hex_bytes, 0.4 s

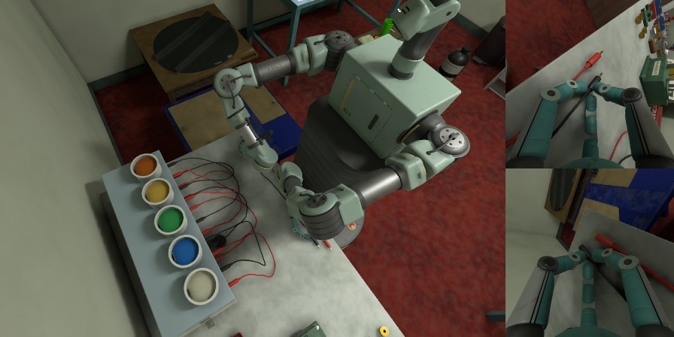R -10 973 661, -29 62 73, 23 79 -57, 13, tips 0 -15 147, 13 5 146, -13 4 146. L 232 972 266, 40 62 -68, 31 -79 -53, 13, tips 0 15 147, 14 -5 146, -13 -5 146. Base. Camera 1788, 2 88 48, 100 -2 0

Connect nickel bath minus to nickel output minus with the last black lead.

800800800800800800FFF8008467DB7BA7C67D484D7D27D4800800800800800800FEC8007C67E77C68297E58448367E2800800800
